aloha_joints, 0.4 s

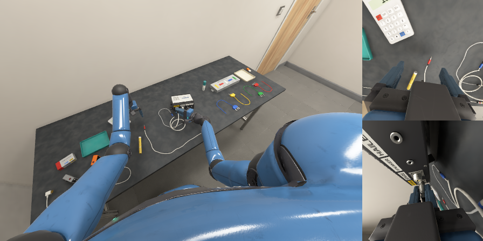R joints 13 10 78 80 -52 16, 655 -168 81, 77 62 -16, -25 6 -97, 17. L joints -8 41 69 0 -110 16, 653 133 123, 0 0 -100, 14 -99 0, 94. Torso joints 656. Camera 100 -22 771, 55 -17 -82, -30 -95 0
[-0.143, 0.724, 1.198, -0.001, -1.925, 0.282, 1.00, 0.220, 0.168, 1.360, 1.398, -0.901, 0.284, 0.18, 0.656]

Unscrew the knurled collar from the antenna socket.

[-0.143, 0.722, 1.202, -0.001, -1.926, 0.282, 1.00, 0.131, 0.238, 1.591, 0.639, -1.180, 0.411, 0.00, 0.656]
